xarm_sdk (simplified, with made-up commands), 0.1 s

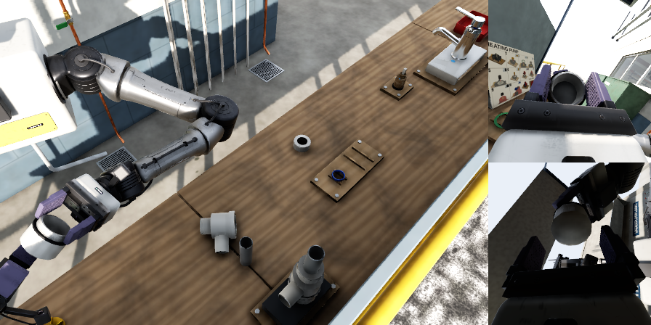R 538 38 288, -23 85 47, -77 13 -62, 94. L 520 115 330, 57 -68 47, -82 -44 36, 59. Base. Camera 934 282 901, -55 26 -80, 43 90 0
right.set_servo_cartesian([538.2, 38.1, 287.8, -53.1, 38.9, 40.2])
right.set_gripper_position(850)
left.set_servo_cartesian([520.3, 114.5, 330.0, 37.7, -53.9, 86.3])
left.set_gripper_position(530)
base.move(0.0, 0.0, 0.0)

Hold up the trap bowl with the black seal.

right.set_servo_cartesian([538.1, 38.9, 287.4, -53.3, 38.8, 40.2])
left.set_servo_cartesian([526.2, 91.7, 321.8, 37.1, -52.1, 86.3])
left.set_gripper_position(440)
